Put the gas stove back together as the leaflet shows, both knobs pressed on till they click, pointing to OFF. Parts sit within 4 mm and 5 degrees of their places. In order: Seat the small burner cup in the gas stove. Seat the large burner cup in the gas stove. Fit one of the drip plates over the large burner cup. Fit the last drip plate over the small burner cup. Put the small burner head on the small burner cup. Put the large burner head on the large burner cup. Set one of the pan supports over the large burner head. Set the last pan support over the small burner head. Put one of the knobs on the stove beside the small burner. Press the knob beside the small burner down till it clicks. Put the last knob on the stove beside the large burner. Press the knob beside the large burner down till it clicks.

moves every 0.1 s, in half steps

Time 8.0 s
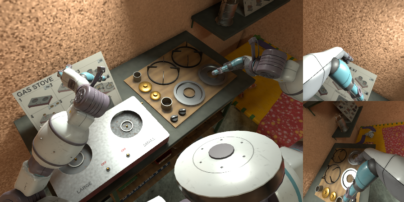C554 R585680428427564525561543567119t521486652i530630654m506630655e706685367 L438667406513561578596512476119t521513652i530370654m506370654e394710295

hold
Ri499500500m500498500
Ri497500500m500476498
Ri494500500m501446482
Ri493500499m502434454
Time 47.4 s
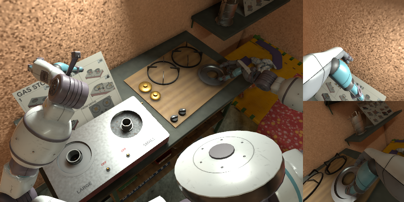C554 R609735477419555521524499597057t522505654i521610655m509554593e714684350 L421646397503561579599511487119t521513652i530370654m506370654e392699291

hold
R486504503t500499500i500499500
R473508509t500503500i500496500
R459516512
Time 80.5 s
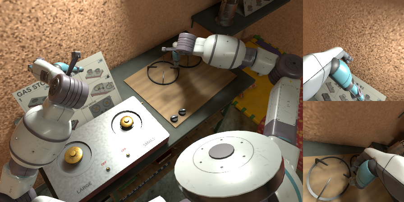C554 R541723483499600500506500600023t521536653i529579655m506580654e649672416 L421646397503561579599511487119t521513652i530370654m506370654e391698291

hold
hold
R497510501t500501500i500498500m500499500
R492524502501500498500t500504500i500495500m500495500
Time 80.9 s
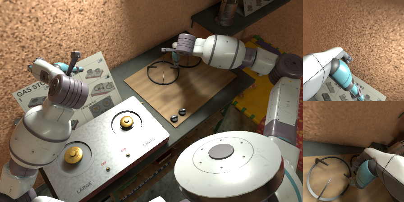C554 R541724483499600500506500600022t521536653i529578655m506580654e649672416 L421646396503561579599511487119t521513652i530370654m506370654e391699291

R485538502i500495500
R482542503t500504500i500494500m500495500
R486536500t500503500i500494500m500495500
R491526499t500503500i500494500m500495500
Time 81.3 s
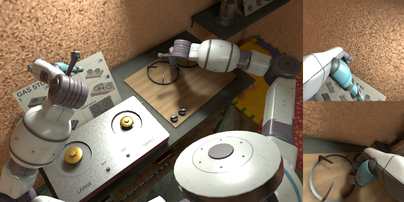C554 R538732483500600501506499600010t522541653i529571655m506573654e646675417 L421647397503561579599511487119t521513652i530370654m506370654e391699291

R496512500t500503500i500494500m500495500
Rt500503501i500494500m500495500
Rt500503500i500499499m500495500
Rt500504500m500495500
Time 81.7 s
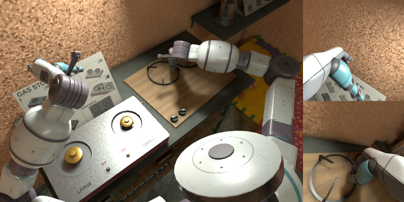C554 R537733484500600501506499600003t522544654i529567655m506567655e645676418 L421646397503561579599511487119t521513652i530370654m506370654e391699291

Rt500501500i500497500m500500499
Rt501515495i500488496m500496497
Rt503529488i499478491m501492495
Rt505538482i499473487m501488494
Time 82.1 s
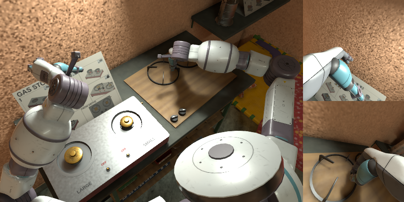C554 R537733483500600501506499600000t521547653i526565654m506566653e645676418 L421647397503561579599511487119t521513652i530370654m506370654e391699291

R500496500
R500480500
R498458499i500474487
R494430491500498500500
